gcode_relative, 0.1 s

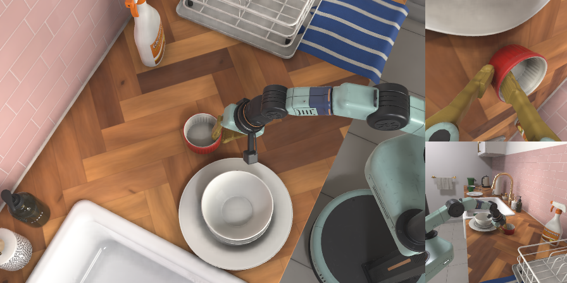R 280 456 947, 21 44 -87, 38 79 49, 9. Camera -141 561 1992, 36 -7 -93, -30 -95 -5

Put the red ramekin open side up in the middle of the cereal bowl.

G91 G1 X0.0 Y0.0 Z0.0 A0.0 B0.0 C0.0 S0.0
